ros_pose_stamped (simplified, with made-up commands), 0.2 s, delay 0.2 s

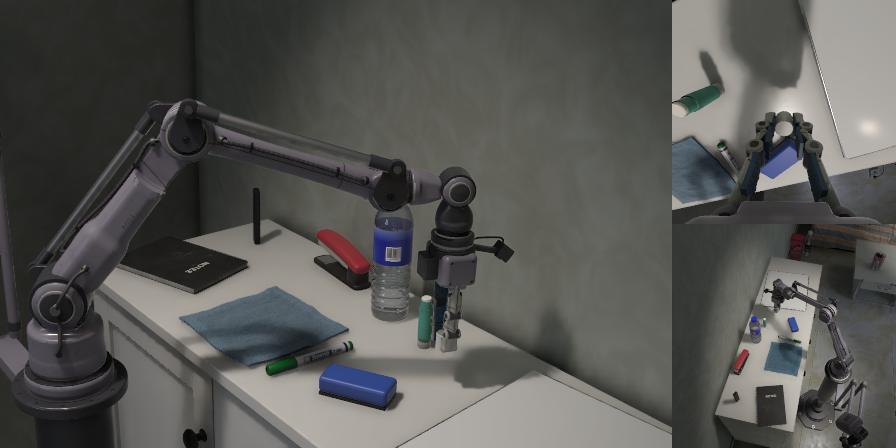R 471 -311 86, -1 0 -100, -32 -95 0, 23. Camera -446 -1227 766, 57 74 -37, 80 -60 2
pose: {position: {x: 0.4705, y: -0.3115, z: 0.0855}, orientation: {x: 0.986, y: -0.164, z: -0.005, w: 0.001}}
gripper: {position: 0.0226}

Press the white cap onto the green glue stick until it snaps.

pose: {position: {x: 0.5026, y: -0.2472, z: 0.1388}, orientation: {x: 0.985, y: -0.164, z: 0.051, w: 0.008}}
gripper: {position: 0.0002}
